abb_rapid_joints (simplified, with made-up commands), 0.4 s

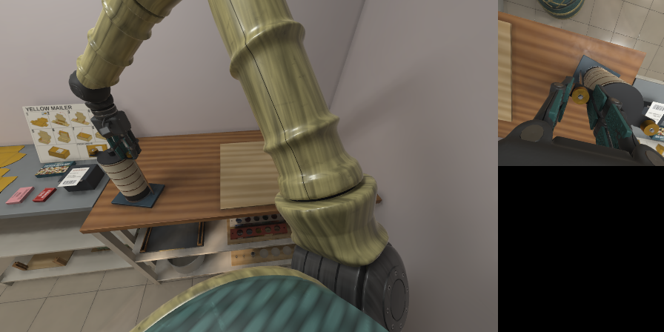R joints 141 9 24 94 -27 -54 70, 785 -100 267, 0 0 -100, 64 77 0, 37. Torso joints 673. Base. Head -44 43. Camera 110 -59 677, 53 -51 -68, -69 -72 0
MoveAbsJ [141.1,9.0,23.5,94.1,-26.7,-54.3,70.0], v10, fine, tool0;
g_MoveTo 36.8;
Set_torso [672.8];
Set_base [0.0,0.0,0.0];
Set_head [-43.9,43.0];

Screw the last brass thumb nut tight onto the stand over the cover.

MoveAbsJ [136.6,17.1,33.8,94.0,-40.4,-59.7,28.3], v150, fine, tool0;
